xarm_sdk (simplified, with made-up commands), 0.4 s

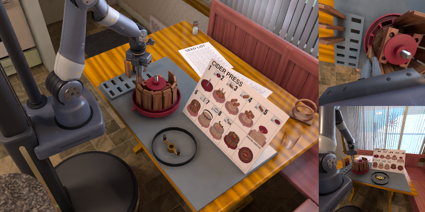R 416 88 920, 0 0 -100, 57 -82 0, 7. Base. Camera -15 -916 1862, 32 60 -73, 88 -48 0
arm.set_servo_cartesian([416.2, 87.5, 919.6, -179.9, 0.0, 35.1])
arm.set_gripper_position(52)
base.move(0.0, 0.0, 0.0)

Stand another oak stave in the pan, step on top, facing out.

arm.set_servo_cartesian([416.2, 87.2, 911.5, -179.9, 0.0, 35.1])
arm.set_gripper_position(0)
base.move(-0.2, 0.0, 0.0)
